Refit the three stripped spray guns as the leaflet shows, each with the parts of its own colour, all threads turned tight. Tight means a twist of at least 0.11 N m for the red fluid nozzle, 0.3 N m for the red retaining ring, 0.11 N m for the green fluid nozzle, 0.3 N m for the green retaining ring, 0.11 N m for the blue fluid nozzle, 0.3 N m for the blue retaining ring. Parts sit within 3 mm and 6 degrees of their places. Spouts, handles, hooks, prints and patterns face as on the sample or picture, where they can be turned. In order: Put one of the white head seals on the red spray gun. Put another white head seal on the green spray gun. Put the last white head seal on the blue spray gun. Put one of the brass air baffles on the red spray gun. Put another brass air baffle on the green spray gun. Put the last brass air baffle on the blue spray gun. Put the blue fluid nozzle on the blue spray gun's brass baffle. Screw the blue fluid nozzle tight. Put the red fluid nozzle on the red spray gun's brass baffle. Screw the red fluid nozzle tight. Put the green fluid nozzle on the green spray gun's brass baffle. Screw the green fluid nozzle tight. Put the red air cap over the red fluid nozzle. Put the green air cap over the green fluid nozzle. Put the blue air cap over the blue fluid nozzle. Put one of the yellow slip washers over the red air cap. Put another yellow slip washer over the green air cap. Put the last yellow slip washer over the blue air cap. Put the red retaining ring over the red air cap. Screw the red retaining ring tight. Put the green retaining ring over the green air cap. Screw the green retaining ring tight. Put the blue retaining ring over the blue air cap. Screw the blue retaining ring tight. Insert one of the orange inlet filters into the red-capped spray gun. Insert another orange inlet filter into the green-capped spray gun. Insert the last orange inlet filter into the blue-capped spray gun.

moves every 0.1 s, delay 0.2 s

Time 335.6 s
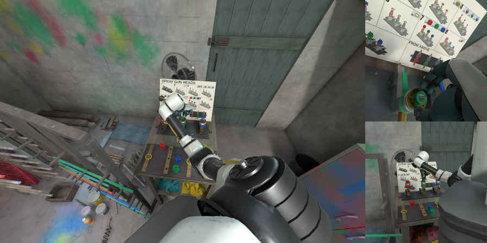C546 R501640399500600500535500594030t515524624i524570625m507570625r490540566l479539560e527620308 E460545

R499498498500456500500
R499498498500455500500
R500498499499455501500
R500498499499455501500
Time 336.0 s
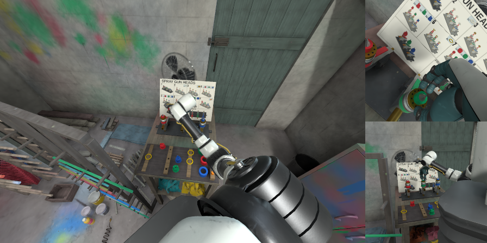C546 R501640398501600500476500597030t515524624i524570625m507570625r490540566l479539560e544619309 E460545

R500498499499456501500
R500499499500456500500
R500498499500456500500
R500498500499456501500
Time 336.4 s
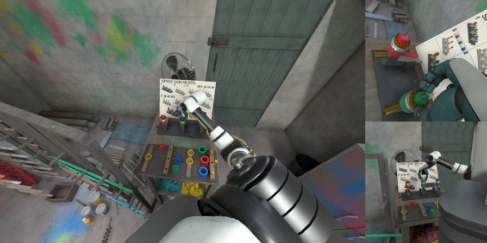C546 R501640398501600500426501567030t515524624i524570625m507570625r490540566l479539560e556611315 E460545

R501498500499456501500
R500498500500456501500
R500498499500461500500
R499497498500467500500
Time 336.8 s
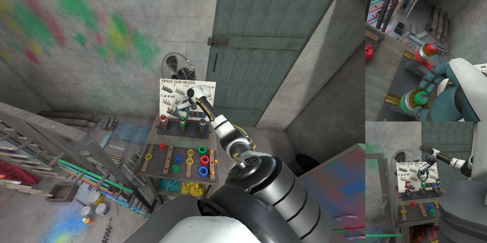C546 R501640398500600500401500514030t515524624i524570625m507570625r490541566l479539560e551603323 E460545

R499497498500480500500
R499497498500491500500
R501498498
hold
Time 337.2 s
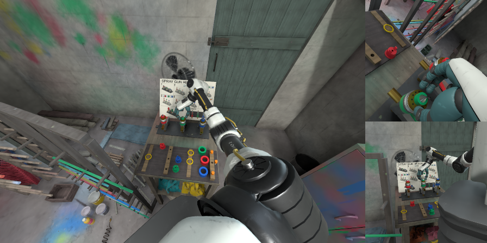C546 R501640398500600500401500483030t515524624i524570625m507570625r490541566l479539560e543599328 E460545

hold
hold
hold
hold
R500498499
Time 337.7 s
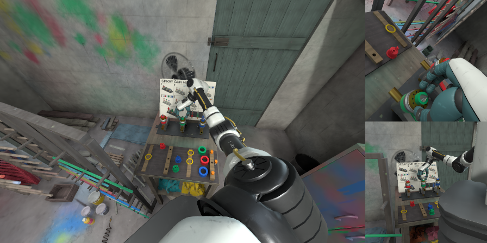C546 R501640398500600500401500483030t515524624i524570625m507570625r490541566l479539560e542599329 E460545

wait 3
R499499498t500505500i500495500m500495500
R499500498
Ri500495500m500495500
Rt500504500i500495500m500494500
Rt500504500i500495500m500495500
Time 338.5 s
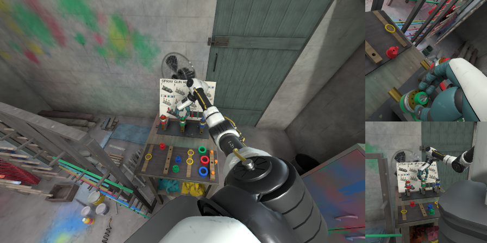C546 R501640398500600500401500483022t515528624i524565625m506565625r490541566l479539560e542599329 E460545

Rt500504500i500495500m500499500
Rt500506498i499497499m500496498
Rt502520493i498491497m499489495r500500498l500501498
Rt504531487i497486494m499484492r500500497l501500497
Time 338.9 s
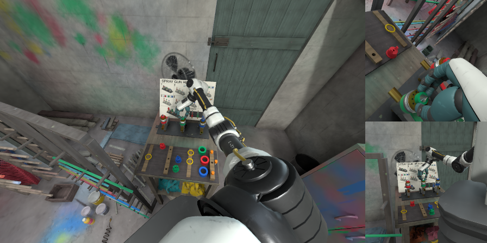C546 R501640398500600500401500483016t515531624i524561626m507562626r490541566l479539560e542599329 E460545

Rt503524491i498488496m499487494l501500497
Rt503525490i498488495m499486494r500500497l501500497
Rt504528488i498486495m499484493r500500497
Rt505532486i497485494m499483492l500500498
Rt505533484i497484493m499482491r500500497l500500498
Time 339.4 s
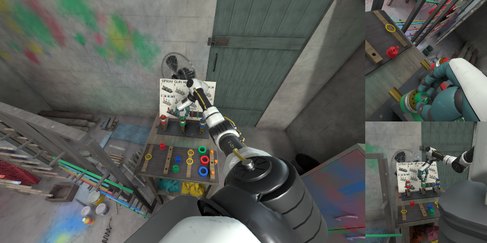C546 R501640398500600500401500483014t514532624i524560625m506561625r490540562l479539556e542599329 E460545

Rl500500498
Rr499501497l500501498
hold
hold
